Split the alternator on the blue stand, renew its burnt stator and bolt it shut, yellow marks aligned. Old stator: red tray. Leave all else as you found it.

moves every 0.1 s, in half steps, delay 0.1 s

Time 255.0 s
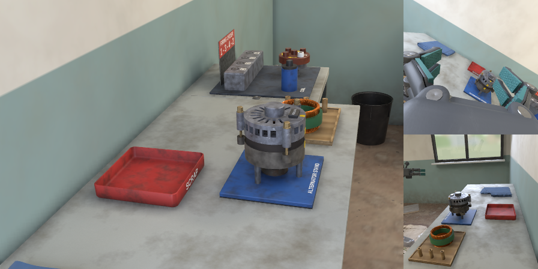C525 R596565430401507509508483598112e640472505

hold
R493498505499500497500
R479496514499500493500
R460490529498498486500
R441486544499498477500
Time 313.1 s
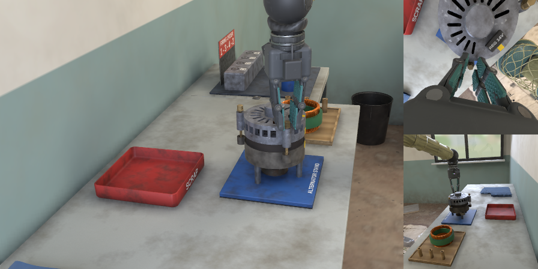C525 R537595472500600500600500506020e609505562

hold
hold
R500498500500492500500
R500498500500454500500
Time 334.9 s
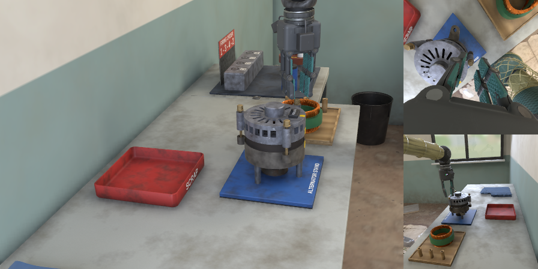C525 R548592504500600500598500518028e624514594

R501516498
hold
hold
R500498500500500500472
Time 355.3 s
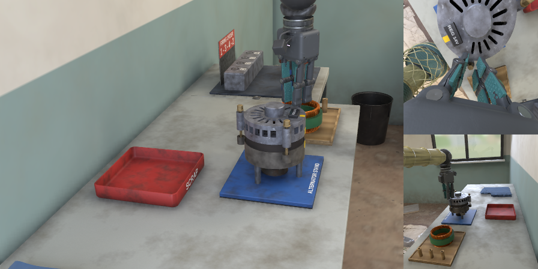C525 R547595504500600500456500590020e617533602

R500500500500606500500
R501498498500606500500
R501498498502606501500e510470489
R500498500502604501500
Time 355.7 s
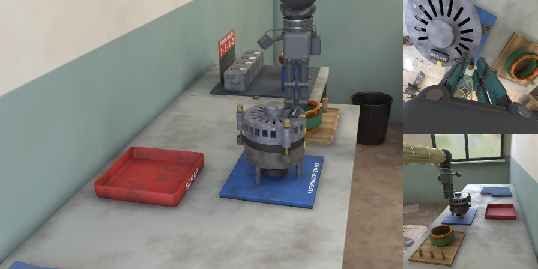C525 R547595504500600500534500594020e619527600

R500500500500604500500
R501498498499606502500
R501498498500604500500e512468486
R500498500500588500500
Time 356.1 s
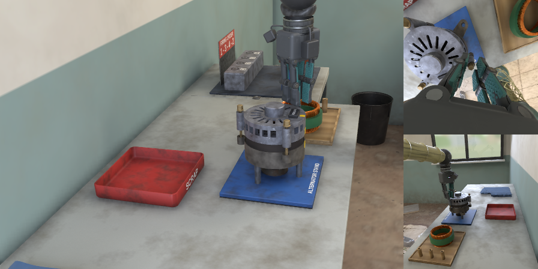C525 R547595504500600500591500542020e622519596

R500500500500568500500
R503500499500538500500
R501500498500514500500
hold
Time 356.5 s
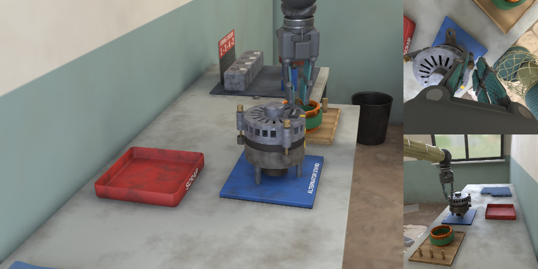C525 R548595504500600500600500501020e623514594

R500500500
R500498500502498501480
hold
R501500498500500500500
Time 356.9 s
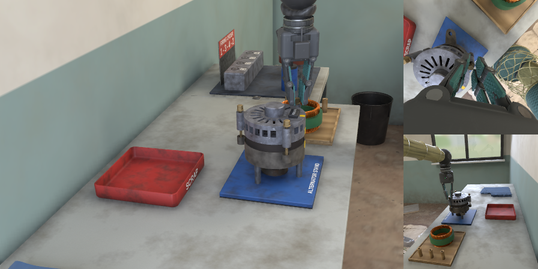C525 R548595504500600500600500501007e623514594

hold
R500500500500498500500
R500500500500464500500
R500500500500422500500
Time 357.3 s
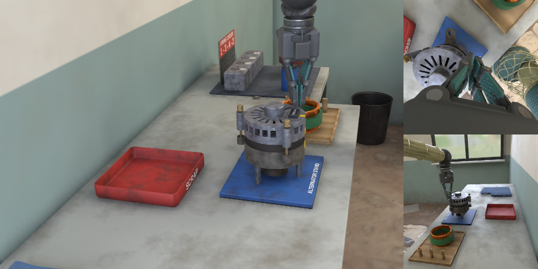C525 R548595504500600500600500504003e623514594

R500500500500400500500e485540519
R500500500500394500500
R500500500500396500500
R498500499500394500500
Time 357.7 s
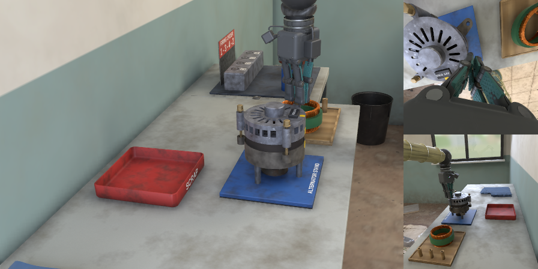C525 R548595504500600500570500571003e621521597

R498500499500394500500e485538515
R500500500500396500500
R500500500500396500500
R500498500500394500500
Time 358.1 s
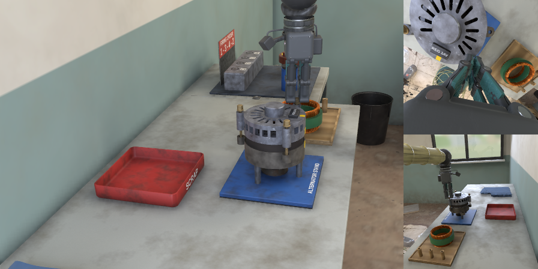C525 R548595504500600500509500600003e618528600

R498498499500394500500
R498498499500394500500e489532508
R498498499500394500500
R498498499500394500500
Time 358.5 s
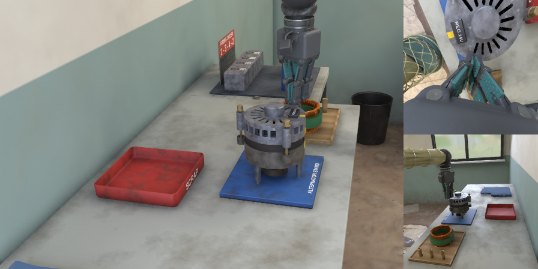C525 R548595504500600500435500576003e616534602

R498498499500396500500
R498498499500396500500
R498498499500394500500e490528506
R498498499500394500500
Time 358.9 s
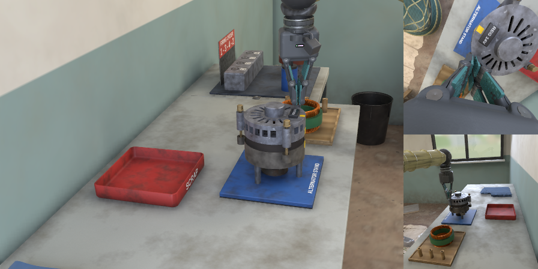C525 R548595504500600500400500497003e615539603

R498498499500394500500
R498498499500394500500
R498498499500396500500e492524503
R498498499499396502500
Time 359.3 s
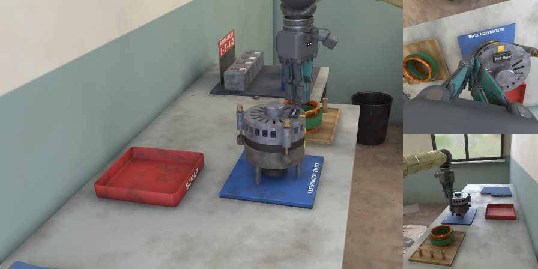C525 R548595504500600500433500426003e613545604

R498498499499394502500
R498498499500394500500
R498498499502394501500e491520500
R498498499502408501500
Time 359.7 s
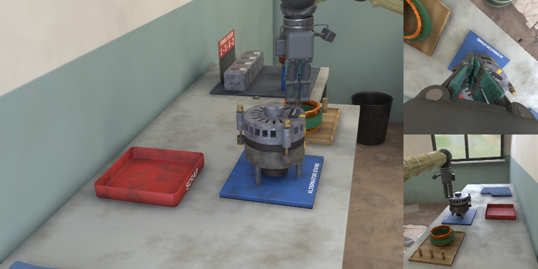C525 R548595504500600500506500400003e611549605

R498498499500428500500
R498498499499454502500
hold
R498498499500496500500
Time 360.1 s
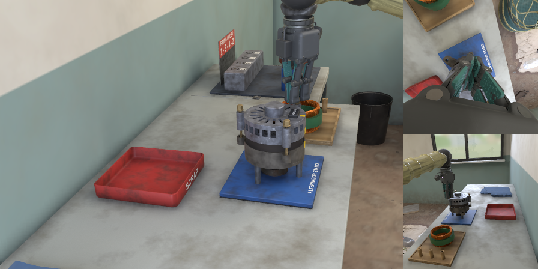C525 R548595504500600500549500413003e610552605

hold
R498498499500502500514
hold
hold
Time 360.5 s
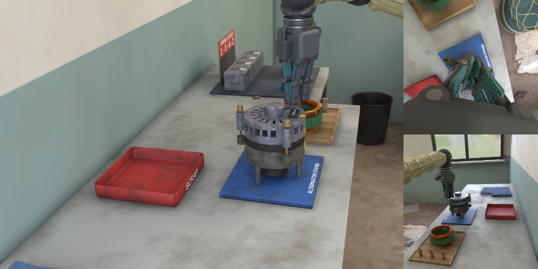C525 R547595504500600500551500414015e610552605

hold
hold
R501500498500528500500
R501500498500570500500e504494502
R501500498500596500500
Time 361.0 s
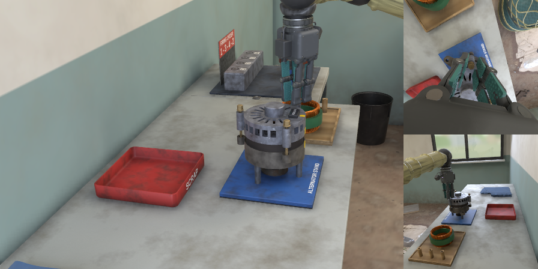C525 R547595504500600500548500412020e610552605

R501500498500604500500
R501498498500606500500
R501498498500606500500
R500500500500604500500e507484499
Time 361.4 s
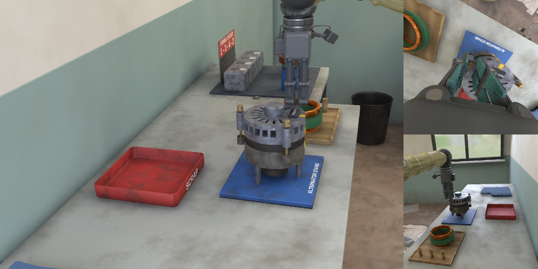C525 R547595504500600500478500402020e612548605

R502500501500606500500
R500498500500604500500
R500498500500604500500e506478497
R500500500500606500500
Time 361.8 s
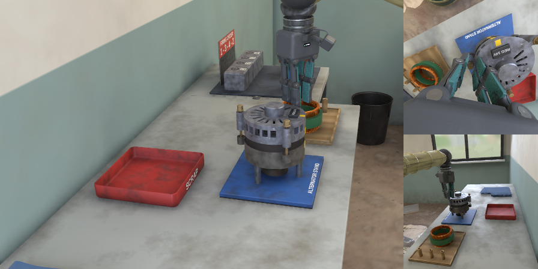C525 R547595504500600500410500456020e613543604

R500500500500606500500
R501498498500606500500e507480495
R501498498500604500500
R500500500500606500500
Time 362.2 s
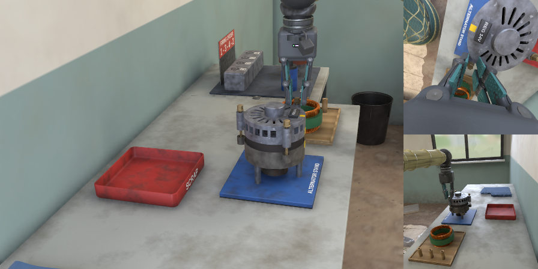C525 R547595504500600500406500533020e615538603

R500498500500606500500
R501498498500604500500e508474493
R501498498502606501500
R500500500502606501500
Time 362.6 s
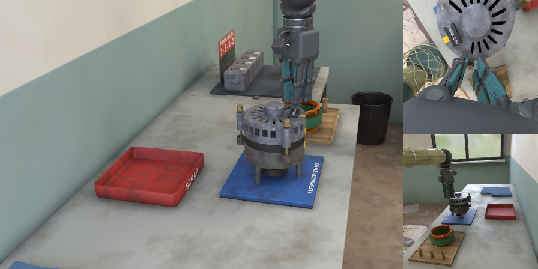C525 R547595504500600500458500591020e617532602

R501500498499604502500e510476494
R501498498499604502500
R500500500500606500500
R500500500500606500500
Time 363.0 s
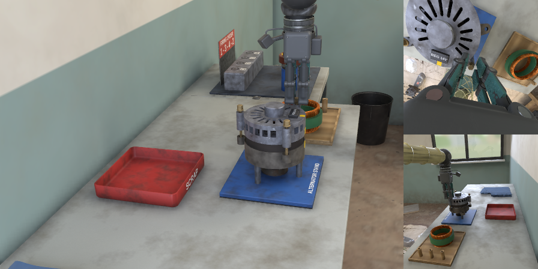C525 R547595504500600500535500594020e619526600

R501500498500604500500e511470488
R502498501500604500500
R500498500500596500500
R501498498500576500500
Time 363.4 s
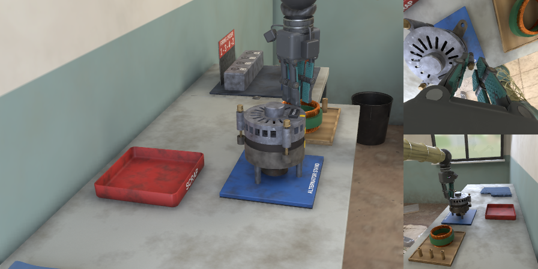C525 R547595504500600500592500540020e622519596

R501498498500550500500
R500500500500524500500
hold
hold
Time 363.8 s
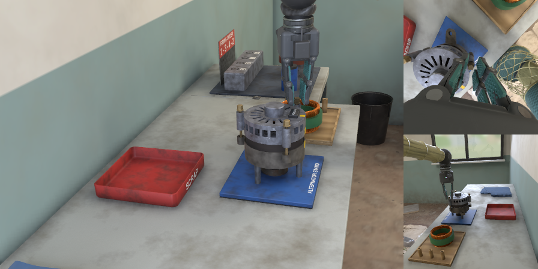C525 R547595504500600500600500500020e623514594

R500500500500498500480
hold
hold
hold
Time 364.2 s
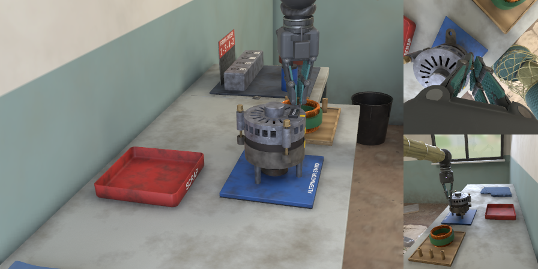C525 R548595504500600500600500501005e623514594

R500498500500496500500e498508504
R500498500502460501500e493520510
R500498500502418501500
R500498500500400500500
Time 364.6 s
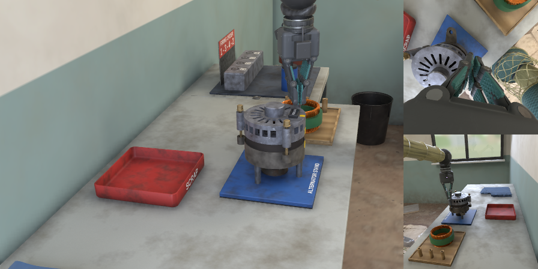C525 R548595504500600500599500513003e623516595

R500498500500396500500
R500498500500394500500
R500498500500394500500e487538516
R500498500500396500500
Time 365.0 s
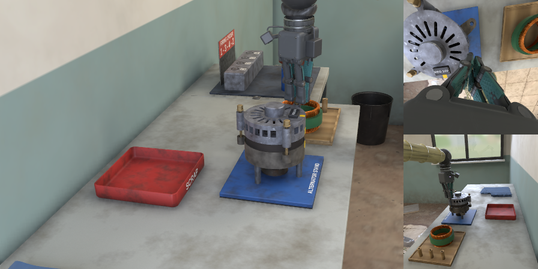C525 R548595504500600500561500579003e620523598

R500498500500394500500
R498498499500394500500
R498498499500396500500
R498496499500394500500e488532510
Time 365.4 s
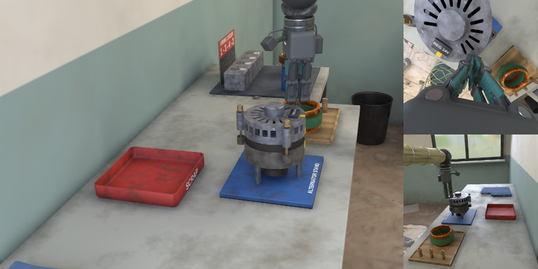C525 R548595504500600500487500599003e618530601

R500496500500394500500
R500496500500394500500
R498496499500396500500
R498496499500396500500
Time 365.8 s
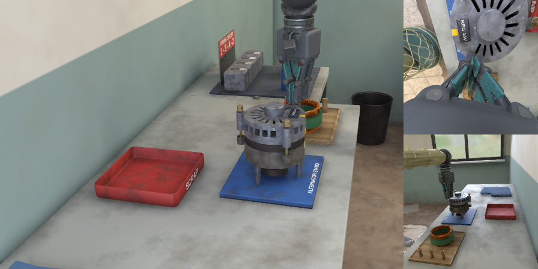C525 R548595504500600500419500559003e616536603

R498496499500394500500e490528506
R498496499500394500500
R498496499500394500500
R498496499500396500500
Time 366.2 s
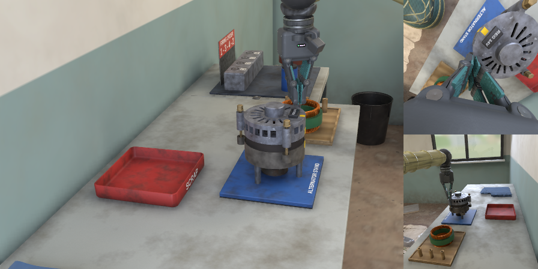C525 R548595504500600500401500484003e614542604

R498496499499394502500
R500496500499394502500e492526503
R498496499500394500500
R498496499500400500500
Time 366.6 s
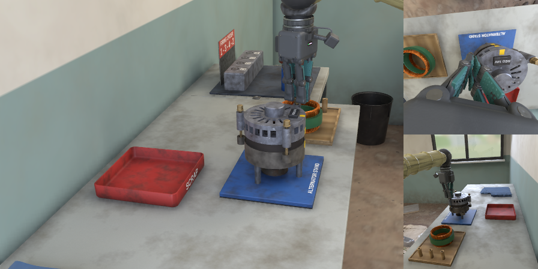C525 R548595504500600500442500418003e612547605

R498494499501434503500
hold
R501498498500496500500
hold
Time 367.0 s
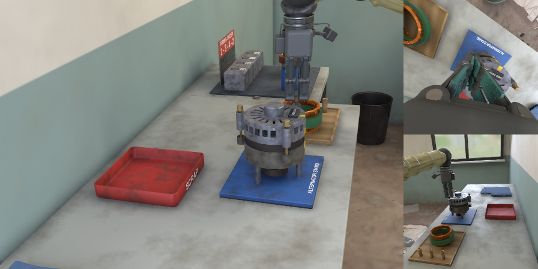C525 R547594504499600500488500401003e611549605

R501498498
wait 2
R501502498
R503504499
R503504499
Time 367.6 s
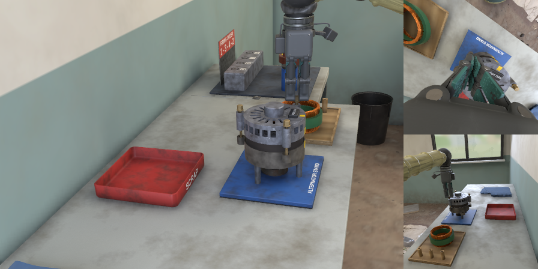C525 R547594504500600500488500401003e611549605

R500502500500500500522
hold
hold
hold
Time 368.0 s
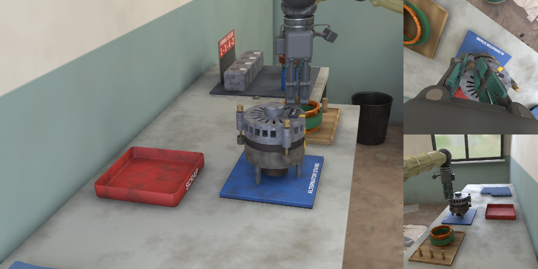C525 R548595504500600500488500401026e611549605

R501496498
R501480498
R501464498500502500500
R497458496499514502500
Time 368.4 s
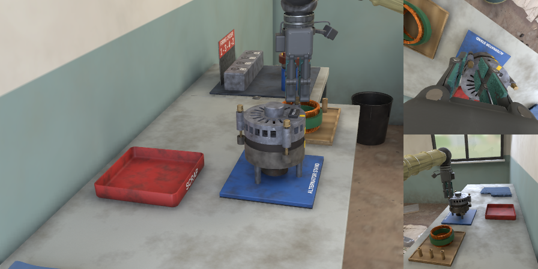C525 R548592504500600500488500401028e611548605

R492462494500532504537
R487476491498558508500e503482495
R484490487493582512500e504486497
R483498484490594515500e505486498
